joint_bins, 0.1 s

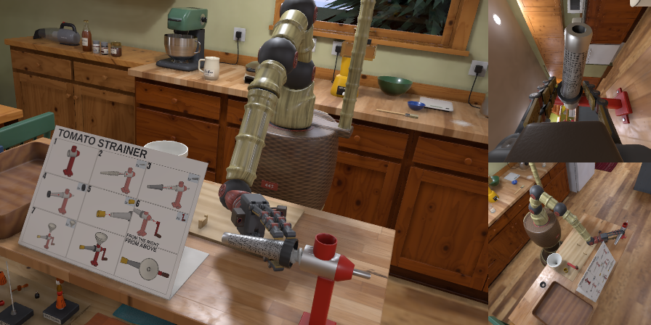R joints -3 27 82 35 139 67 -72, 821 206 160, 76 64 9, 12 0 -99, 58. Torso joints 249. Base. Camera 1537 370 641, -87 -31 -39, -37 93 9

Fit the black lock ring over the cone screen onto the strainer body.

127 129 128 128 129 128 127 94 128 128 128 128
